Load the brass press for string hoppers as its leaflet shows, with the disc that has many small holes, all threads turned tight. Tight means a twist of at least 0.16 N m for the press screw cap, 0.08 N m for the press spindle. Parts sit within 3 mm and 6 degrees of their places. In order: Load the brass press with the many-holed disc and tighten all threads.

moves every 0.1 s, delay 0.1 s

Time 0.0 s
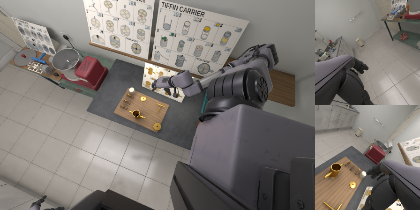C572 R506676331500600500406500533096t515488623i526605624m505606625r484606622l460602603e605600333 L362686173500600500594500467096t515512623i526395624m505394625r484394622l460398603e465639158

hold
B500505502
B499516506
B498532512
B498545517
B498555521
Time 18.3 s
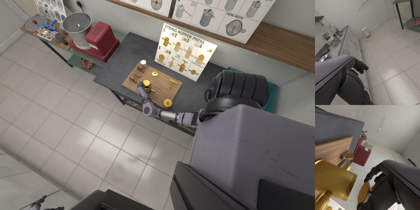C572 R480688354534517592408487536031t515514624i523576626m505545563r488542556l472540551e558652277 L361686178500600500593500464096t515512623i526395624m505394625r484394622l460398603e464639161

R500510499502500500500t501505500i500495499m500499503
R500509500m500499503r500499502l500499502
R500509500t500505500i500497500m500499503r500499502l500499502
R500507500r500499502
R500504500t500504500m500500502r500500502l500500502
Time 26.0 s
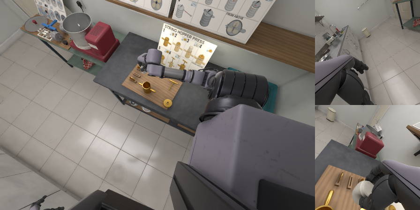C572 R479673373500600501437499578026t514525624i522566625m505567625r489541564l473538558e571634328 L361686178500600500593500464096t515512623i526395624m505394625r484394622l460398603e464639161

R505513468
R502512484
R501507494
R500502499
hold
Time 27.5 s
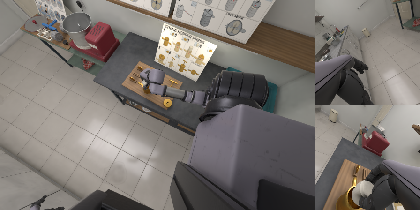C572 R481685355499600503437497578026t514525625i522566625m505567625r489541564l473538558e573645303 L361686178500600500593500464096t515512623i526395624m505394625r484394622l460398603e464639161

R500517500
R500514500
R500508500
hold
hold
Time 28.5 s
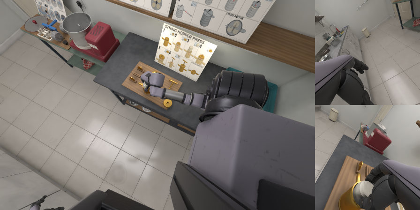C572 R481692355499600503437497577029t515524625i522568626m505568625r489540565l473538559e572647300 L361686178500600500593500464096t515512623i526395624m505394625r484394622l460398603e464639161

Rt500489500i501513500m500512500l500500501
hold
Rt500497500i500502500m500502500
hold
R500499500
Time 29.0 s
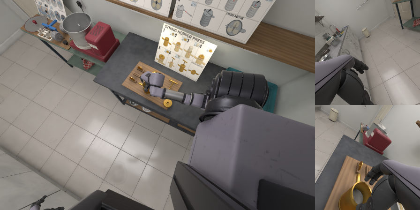C572 R481692355499600503437497577056t515511625i524582626m505582626r489540566l473538560e572647300 L361686178500600500593500464096t515512623i526395624m505394625r484394622l460398603e464639161

R500491502t500501500
R502485506
R508491521
R514503536499500500500
R517511545
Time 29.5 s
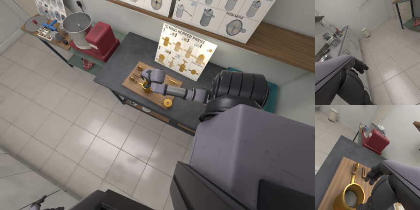C572 R483689361499600503437497577055t515512625i524582626m505582625r489540566l473538560e574644306 L361686177500600500593500464096t515512623i526395624m505394625r484394622l460398603e464639161

R517514547499501500500
R518516546499501499500
R518516546499500499500
R517517545
R516518542500500500500
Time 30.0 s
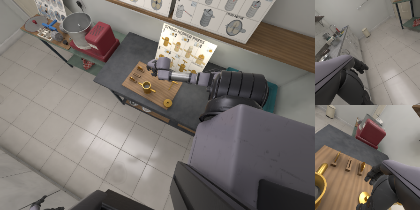C572 R493697385500600500437500578055t515512625i524582626m505582625r489540566l473538560e579632325 L361686177500600500593500464096t515512623i526395624m505394625r484394622l460398603e464639161

R510519526
R504519510500500500500
R500513501
hold
hold
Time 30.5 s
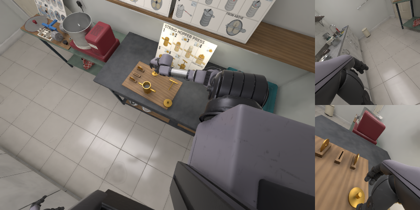C572 R497705395500600500437500578055t515512625i524582626m505582625r489540566l473538560e574632328 L361686177500600500593500464096t515512623i526395624m505394625r484394622l460398603e464639161

hold
R500505499t500502500i500498500m500498500
R499511500t500505500i500495500m500494500
R499514500t500508500i499492500m500491500
R500514500t500510500i499490500m500490500
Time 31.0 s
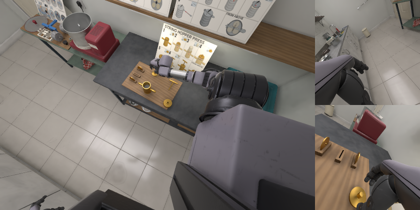C572 R497709395500600500437500578045t515516625i523577626m505576626r489540566l473538560e572635326 L361686177500600500593500464096t515512623i526395624m505394625r484394622l460398603e464639161

R500514500t500506500i499494500m500495500
R500512500t500504500i500495500m500495500
R500507500t500500499m500499500
Rt500505499i500495499m500496499r500500499l500500499
Rt500501500i500499500m500499500r500500501l500499500
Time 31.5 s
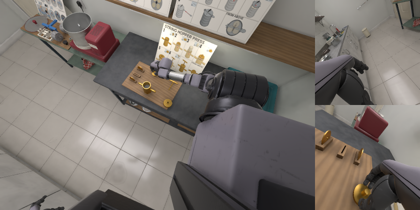C572 R497713395500600500437500578028t515524624i522567625m505568625r489540566l473538559e569637324 L361686178500600500593500464096t515512623i526395624m505394625r484394622l460398603e464639161

Ri500499500m500499500r500500501l500499500
Rt500499500i500499500m500499500l500500501
Rt500504500i500495500m500495500l500501500
R500500500t500505500i499494500r500500499
Ri499494500m500495500
Rt500504500i499494500m500495500
Rt500504500i500495500m500495500
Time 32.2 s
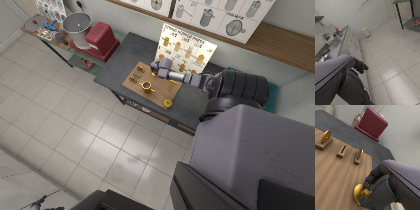C572 R497713395500600500437500578019t515528624i522562626m505563625r489540566l473538559e569637324 L361686178500600500593500464096t515512623i526395624m505394625r484394622l460398603e464639161

Rt500504500m500495500
Rt500504500
Rt500505500
Rt500503500i500498500
Rt500504499i500496499m500497499l500500499
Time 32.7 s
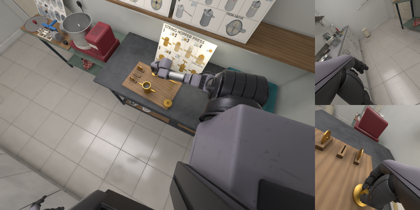C572 R497713395500600500437500578008t515534625i521557626m505557625r489540566l473538559e569637324 L361686177500600500593500464096t515512623i526395624m505394625r484394622l460398603e464639161

Rt501508497i499493498m500495498r500500497l500500497
R500499500t501507497i500494498m500496498
R500492500t501508497i499494498m500495498r500500497l500500498
R499482498t501509498r500500497l500500498
R496474491l500500498
R493470482r500500497l500500498
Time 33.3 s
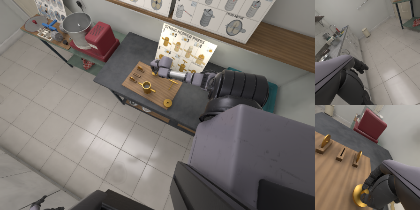C572 R496709394500600500437500578007t515534624i521556626m505555625r489540561l473538556e571635326 L361686178500600500593500464096t515512623i526395624m505394625r484394622l460398603e464639161

R489466473r500501497l500501498
R487465468l500501498
R486464465t500507498m500497499r500501498l500501498
R486465464r500501499
R486468462t500506498i500496499r500501500
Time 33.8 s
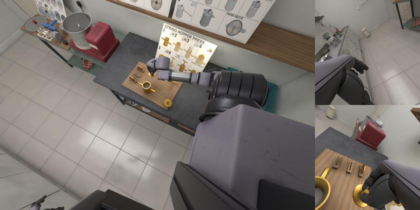C572 R489689377500600501437499578007t515534624i521556626m505556625r488541557l473539552e580632325 L361686178500600500593500464096t515512623i526395624m505394625r484394622l460398603e464639161

R485473460m500497499r500500501l500500501
R483486458t501505499r500500502
R482500458m500498499l500500502
R487510468
R493514483t501505499i500497499r500499501
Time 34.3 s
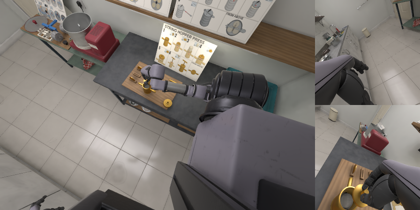C572 R482683357500600500437500578007t515533625i521556626m505555626r488542559l473539554e575642311 L361686177500600500593500464096t515512623i526395624m505394625r484394622l460398603e464639161

R498510495t501504499r500499502l500499501
Ri500498499m500499499l500499502
Rt500503499r500500502
Rm500499500r500500502l500500502
Rt500505499i500497499
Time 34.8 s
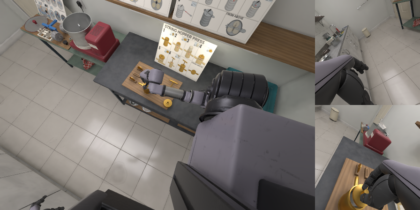C572 R481686355500600500437500578008t515533625i521556626m505556625r489541562l473538556e571646304 L361686178500600500593500464096t515512623i526395624m505394625r484394622l460398603e464639161

Rt501508498i500496499m500497499r500500499l500500499
R500502500i500495499m500496498r500500498l500500498
R499507500500500499500t501506498r500500497
R499512501i500496499m500497499l500501498
R499514501t500504499m500498499l500500499
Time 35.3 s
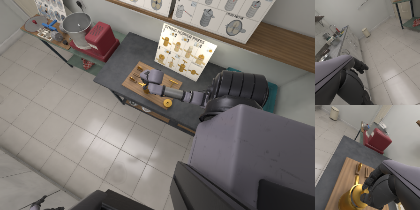C572 R481688355501600500437501578007t515534625i521556626m505555625r489541560l473538555e571646303 L361686177500600500593500464096t515512623i526395624m505394625r484394622l460398603e464639161

R500513500i500497499m500499499r500500501l500500501
R500513500499500500500t500504499r500500502
R500510500i500498499
Rt501504499r500500502l500500501
Rt501505499i500497499r500500501
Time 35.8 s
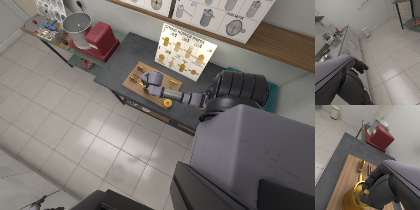C572 R481695355501600499437501578008t515533625i521556626m505556625r489541562l473538556e569647301 L361686178500600500593500464096t515512623i526395624m505394625r484394622l460398603e464639161

Rt501506498m500497499
Rt501507498i500495499r500500498l500500499
R500500500t500503499i500498499m500498499r500500499
R500501500t500499500i500500499m500500499r500500501l500500501
R500500500i500501500m500501500r500500501l500500501
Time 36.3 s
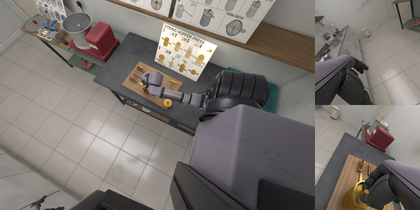C572 R481695355501600499437501578008t515533624i521556626m505556625r489541561l473538556e569647301 L361686178500600500593500464096t515512623i526395624m505394625r484394622l460398603e464639161

R500497500t500499500i500501500
R502489499t500499500i500502500m500502500
R507480496t500496500i501506500m500506500r500500502l500500501
R516476489499500501500t500493500i501509500m500509500r500499503l500499502
R528478481498500503500t500491500i501511500m500511500l500499502
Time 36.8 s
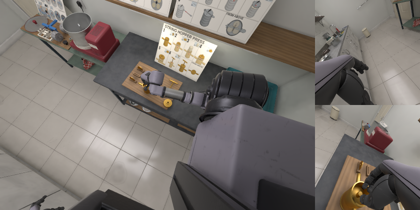C572 R484688353500600499437501578018t515529624i522562626m505562625r489540564l473538557e575645303 L361686178500600500593500464096t515512623i526395624m505394625r484394622l460398603e464639161

R537489476497500504500t500490500i501511500m500511500r500500502l500499502
R540504474497500504500t500489500i501511500m500511500
R538517474497500503500t500489500i501510500m500511500r500500501l500500501
R536525474497500503500t500488500i501510500m500511500
R535528476497500504500t500488500i501511500m500511500
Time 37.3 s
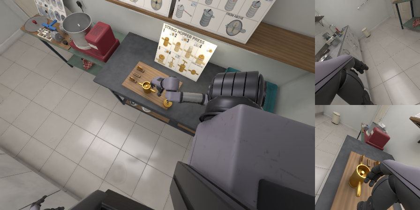C572 R501689341494600495437500578048t515514625i523578626m505578625r489540566l473537559e595636299 L361686177500600500593500464096t515512623i526395624m505394625r484394622l460398603e464639161

R536527476497500504500t500489500i501511500m500511500
R537524475497499503500t500489500i501511500m500511500
R536519475497499503500t500489500i501510500m500511500
R529518481497500503500t500493500m500507500
R516519490t500498500
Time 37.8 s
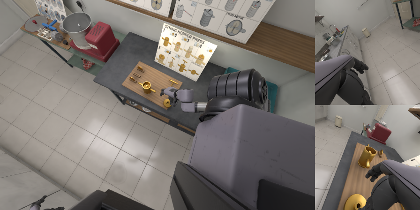C572 R521702327488599490437500577086t515495625i525596626m505596625r489540566l473537560e612624285 L361686178500600500593500464096t515512623i526395624m505394625r484394622l460398603e464639161

R505515497
hold
R501502500
hold
hold
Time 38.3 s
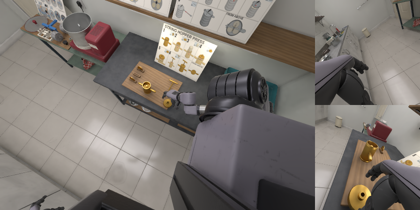C572 R522706326487599489437500577086t515496625i525597626m505597625r489540566l473537560e611624283 L361686178500600500593500464096t515512623i526395624m505394625r484394622l460398603e464639161

R499506501500500501500
R499513501
R500517500
R500518500
R500517501
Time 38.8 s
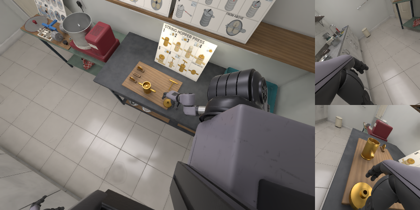C572 R522713326486598489437500577086t515496625i525597626m505597625r489540566l473537560e609628281 L361686178500600500593500464096t515512623i526395624m505394625r484394622l460398603e464639161

R499513500
R500507500
hold
hold
Rt500502500i500498500m500496500
Rt500506499i500495499m500493500
